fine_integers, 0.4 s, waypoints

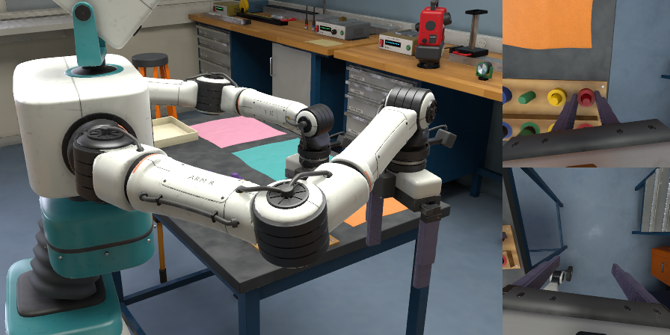R 485 -355 115, 0 0 -100, 0 -100 0, 128. L 497 -25 -5, 0 0 -100, 36 -93 0, 41. Base. Camera -26 -1048 628, 32 86 -39, 93 -35 -2
48486,-35474,11510,31416,-14,6,12800,49741,-2497,-531,30864,5784,42,4095,0,0,0

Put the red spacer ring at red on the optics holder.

48505,-35458,11509,31415,-12,6,12800,49744,-2485,-533,30864,5793,38,5195,-5,1,0
